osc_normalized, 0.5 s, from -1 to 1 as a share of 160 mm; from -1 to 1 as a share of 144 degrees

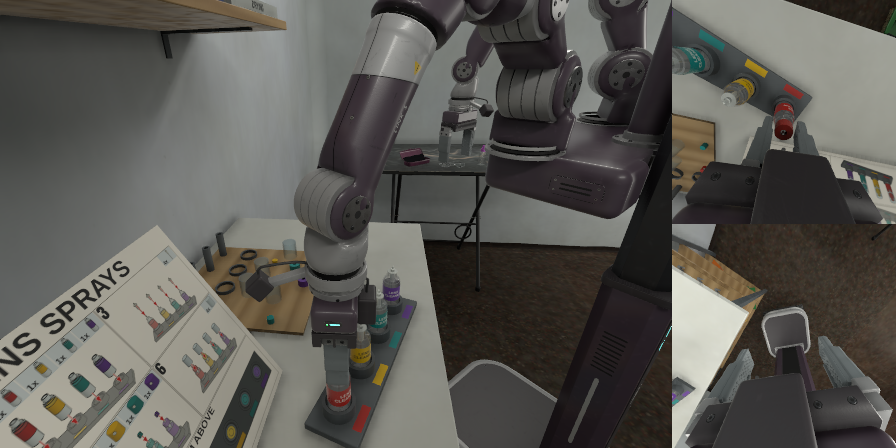R 348 -28 1019, 0 0 -100, 0 -100 0, 94. L 32 638 925, 0 0 -100, -75 66 0, 32. Base. Camera -230 824 1284, 73 -53 -44, -60 -80 -3

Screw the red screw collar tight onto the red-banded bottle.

[0.000, 0.000, 0.000, 0.000, 0.000, 0.000, -1.00, 0.003, -0.002, -0.001, 0.002, -0.001, 0.186, 0.62, 0.000, 0.000, 0.000]
